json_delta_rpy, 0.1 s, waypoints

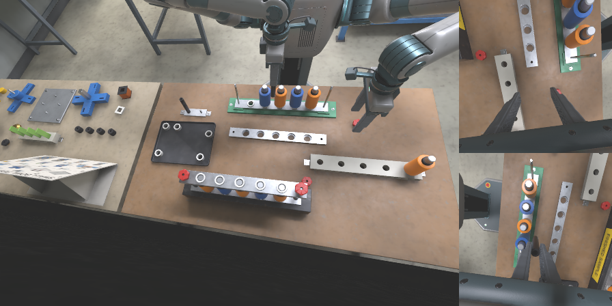R 437 -67 236, 1 -1 -100, 100 1 1, 17. L 536 212 174, -1 -1 -100, -100 -2 1, 68. Base. Camera 964 -33 844, -36 -21 -91, -17 97 -16

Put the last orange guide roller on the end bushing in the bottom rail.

{"right": {"position": {"x": -33.4, "y": 147.3, "z": 19.7}, "rotation": {"roll": 0.6, "pitch": -0.2, "yaw": 0.0}, "grip": 0.00}, "left": {"position": {"x": 58.7, "y": 133.8, "z": -5.2}, "rotation": {"roll": 0.1, "pitch": -0.1, "yaw": -0.3}}, "base": {"forward": -0.2, "left": -0.2, "turn_left": 0.0}}
